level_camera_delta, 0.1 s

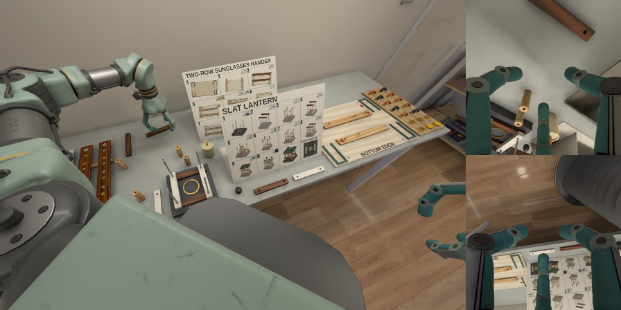R 355 307 65, 0 100 0, -94 0 35, 48, tips 0 -32 147, 28 16 147, -28 16 147. L -295 517 532, 1 100 -1, -3 1 100, 65, tips 0 41 146, 35 -20 146, -35 -20 146. Base. Head 24 54. Camera 1424, 0 81 59, 100 0 0

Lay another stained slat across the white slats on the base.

R500500500500500500500t500499501i500500500m500500500 L455538545501456501501t500500500i500500500m500500500 B500500500
